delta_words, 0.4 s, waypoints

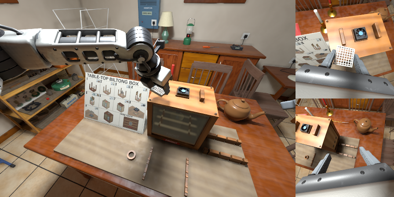R 414 203 216, -7 82 57, 99 0 12, 90. L 49 255 362, 33 85 41, 74 4 -67, 56. Base. Camera 608, 0 65 76, 100 0 0

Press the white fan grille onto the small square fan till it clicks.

R right 0 ccw 1 L right 88 up 2 away 35 ccw 17 tipleft 1 close 10 B500500500
